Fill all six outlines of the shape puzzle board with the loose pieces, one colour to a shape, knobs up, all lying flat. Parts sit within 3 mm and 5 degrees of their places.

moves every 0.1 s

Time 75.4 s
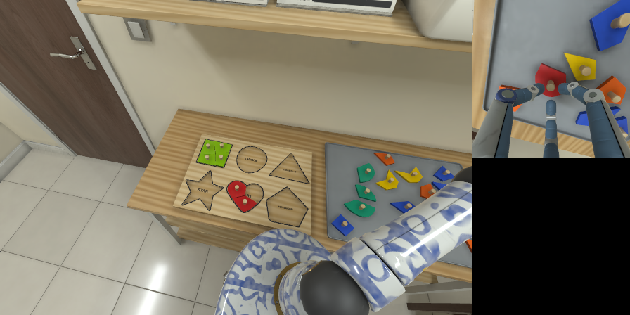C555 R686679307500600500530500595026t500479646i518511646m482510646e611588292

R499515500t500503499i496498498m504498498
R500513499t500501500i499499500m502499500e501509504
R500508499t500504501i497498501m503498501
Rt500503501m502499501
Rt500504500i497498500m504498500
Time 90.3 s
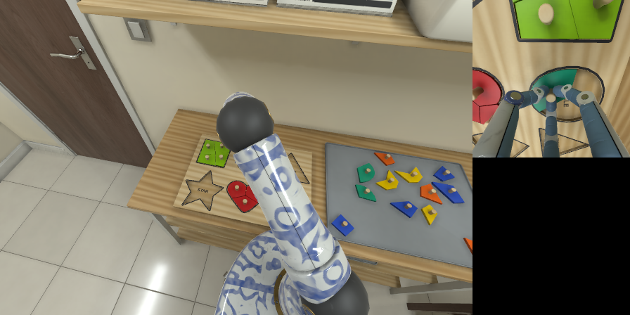C555 R507683372500600500571500571008t500488646i510506646m489506646e501567311

Rt500499500i499500500m501500500
Ri501501500m499500500
Rt500499500i502501500m499501500
Rt500498500i502501500m498501500
Rt500497500i503501500m498501500
Rt500495500i504502500m496502500
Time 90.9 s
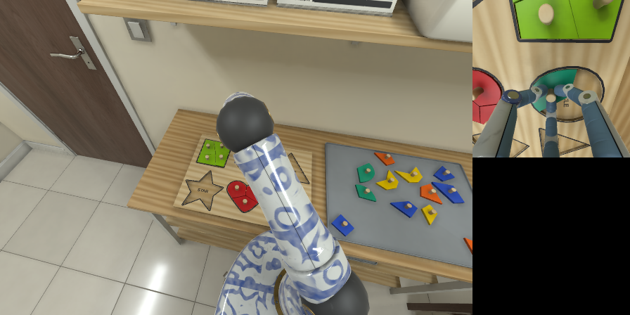C555 R507683372500600500571500571015t500484647i513507646m487508647e501567311

Rt500497500
Ri502501500m498501500
hold
R501494500t500497500i503502500m497502500
R502482499e500491492
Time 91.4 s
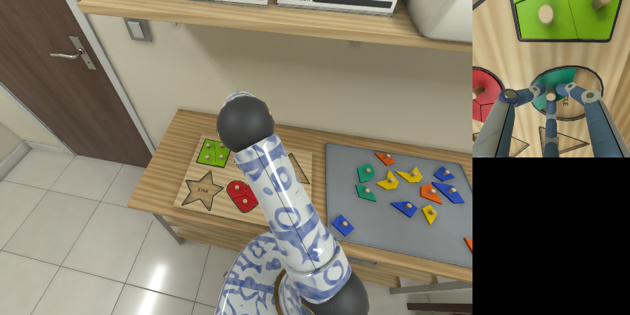C555 R507683372500600500571500571021t500481647i516509646m484509647e502566311

R510477497e504486490
R524480493500501500500e511484492
R540487489e519483496
R553494485500502500500i501500500e525484500
R560499483500502500500e528487503
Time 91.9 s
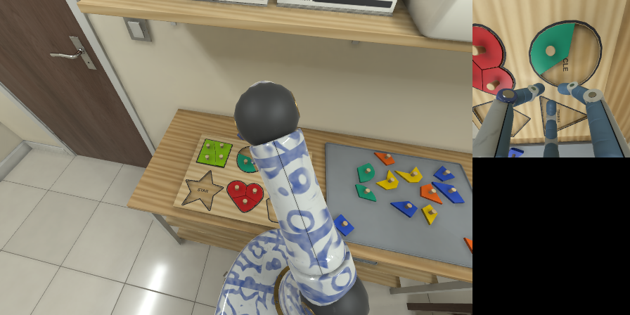C555 R526674367500600501572500569026t500479647i518510646m482511647e509558308

R562500482499502500500
R562500482499502500500
R562500482500502500500
R563500482500502500500
R563499482500502499500
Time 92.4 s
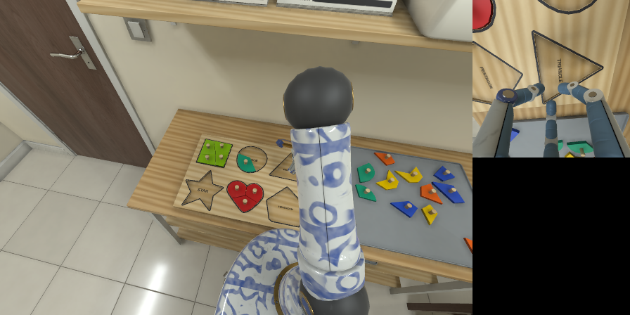C555 R560674357499600501575500566027t500479647i519510646m481511647e527553310

R562500482500502499500
R561500482499502500500e531503506
R562500483499502500500
R563500483500502499500
R563500483500503499500
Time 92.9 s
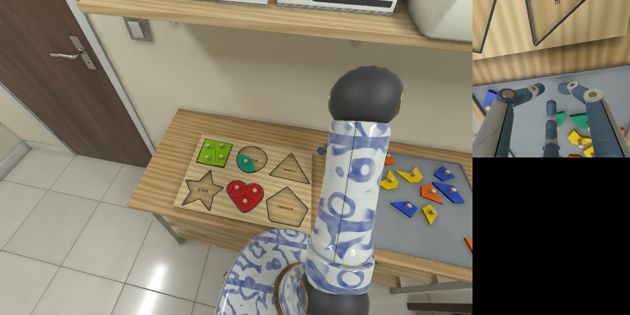C555 R593674348500600500577500563027t500479647i519510646m481511647e546554312

R562499482
R559500483500502500500
R555500484
R543504488500502499500e525513503
R527511493e517513506
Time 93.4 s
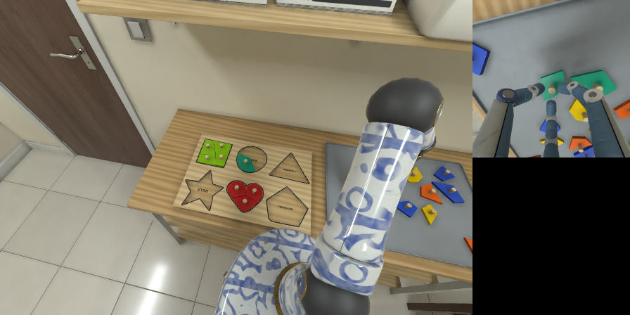C555 R619675341499600500579501561027t500479647i519510646m481511647e564559313

R512512497e510510505
R504507499e504504502
Re500501500
hold
hold
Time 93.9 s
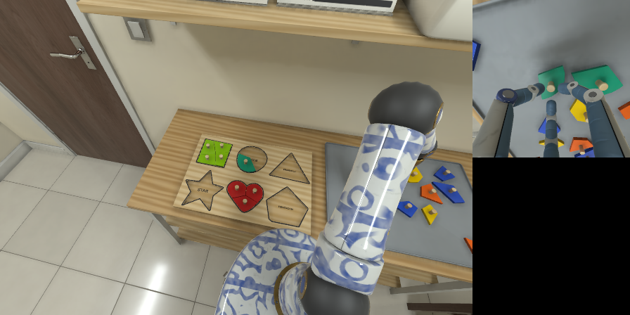C555 R623678340500600500580500561027t500479647i519510646m481511647e567562315

R499506500
R499513500t500501500i498499500m502499500
R500516500t500503499i496498499m504497499
R500514500t500502500i498499500m502499500
R500508499t500504500i496498500m504498500
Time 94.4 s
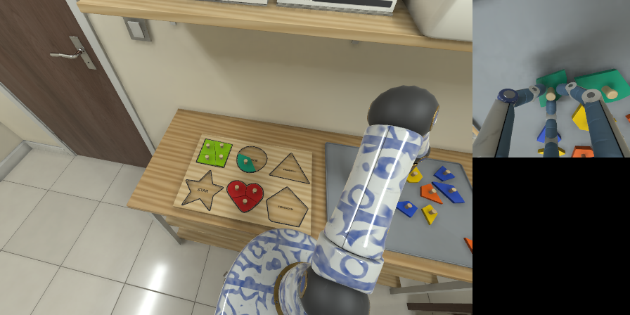C555 R623684340500600500580500561021t500481646i516509646m484509646e568565316

Rt500504501m503498501
R500500500t500504500i496498500m504498500
Rt500505500i496498500m504497500
Rt500505500i496498500m505497500
Rt500505500i496498500m505497500
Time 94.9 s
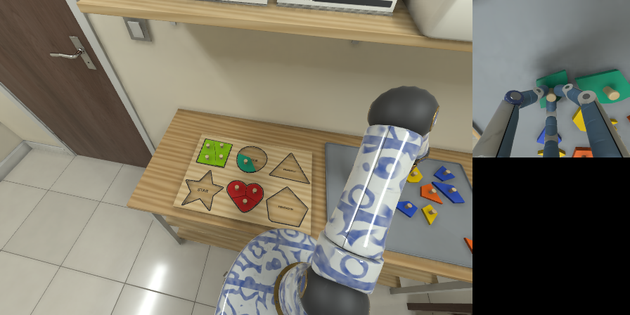C555 R623685340500600500580500561010t500487647i512507647m489507648e569566316

Rt500502499i498499499m503498498
Rt500505497i494496496m506496496
Rt500508495i490494493m510494493
R500498500t500509495i489494493m511493493
R500488500i490494494
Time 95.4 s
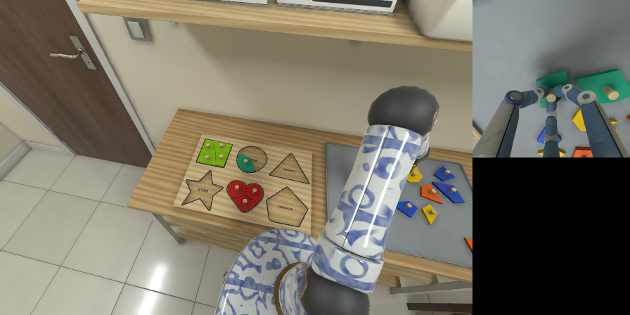C555 R623684340500600500580500561008t500488646i510506646m490506646e569565316

R498476500t500508496
R491469503500497500500
R482470508500494500500
R467480515500490500500
R453492520500486501500e471489499
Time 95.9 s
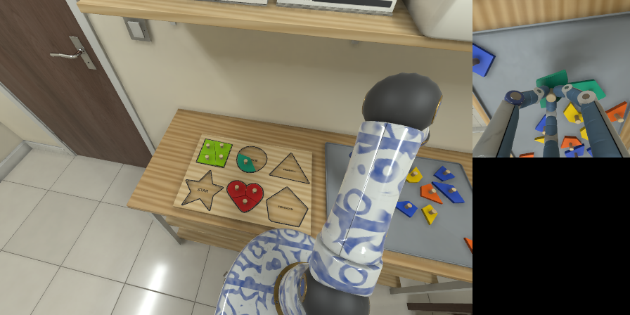C555 R612671344500600500572499569008t500488646i511506646m490506646e560556312

R445498523500483501500
R443500525500483500500
R442500525500483500500
R442500525500482500500
R442500525500482501500
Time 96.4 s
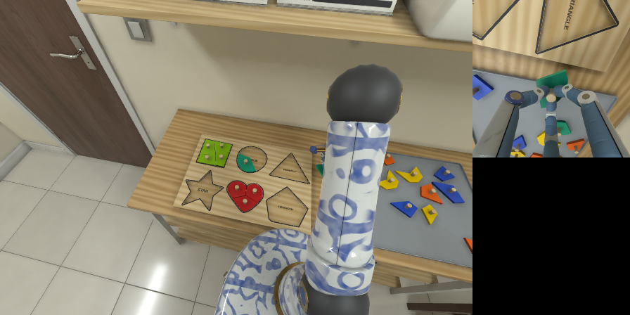C555 R584671356501600501549499587008t500488646i511506646m490506646e544553311

R442500524499482501500
R442500525500482500500
R442500525500482500500e472505503
R442500525500483501500e472507504
R442500526500483501500
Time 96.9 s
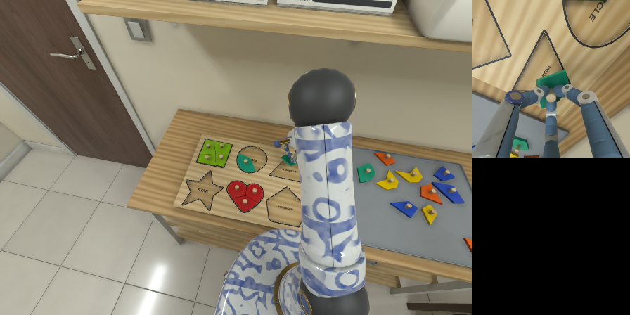C555 R553671369500600500519500598008t500488646i511506646m490506646e530555313

R443500525500482500500
R442499525501482500500
R442500525501482501500
R444500524500483501500
R452503521500485501500
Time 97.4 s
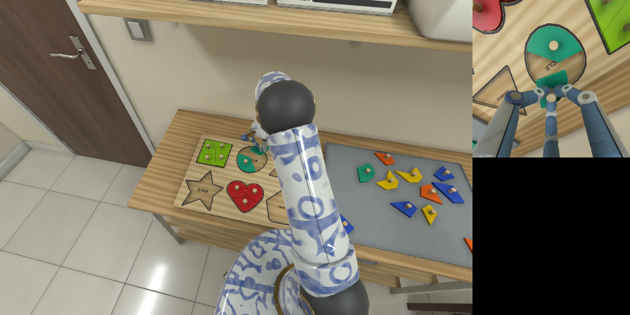C555 R522671382500600500486500599008t500488646i511506646m490506646e518562316

R462507517501488500500
R476513510501493500500
R490516504
R498511501500499501500
hold
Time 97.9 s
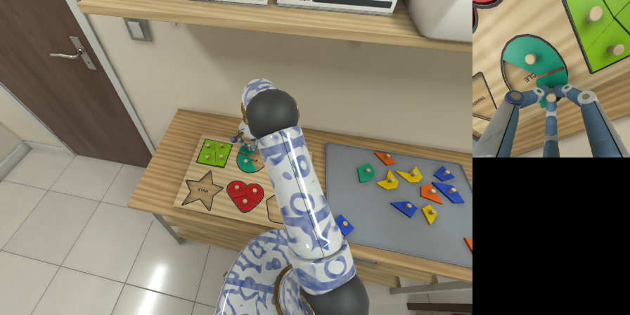C555 R511677387500600500474500597008t500488646i511506646m490506646e514570319

R500500500
hold
R500501500
R501505500500501500500
R502510500
R502511500500501500500
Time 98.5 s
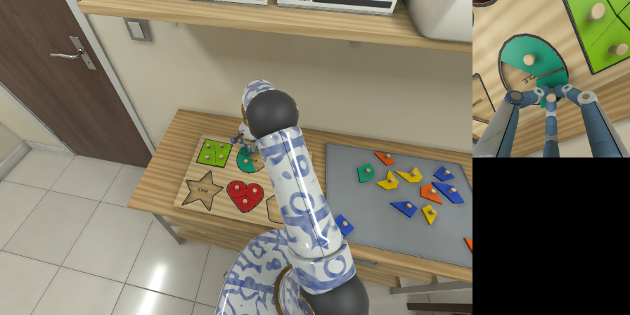C555 R511679387500600500475500597008t500488646i511506646m490506646e514571320

R501509500
R499506500501499500500
R499503501
R499502500500499500500
R500502500
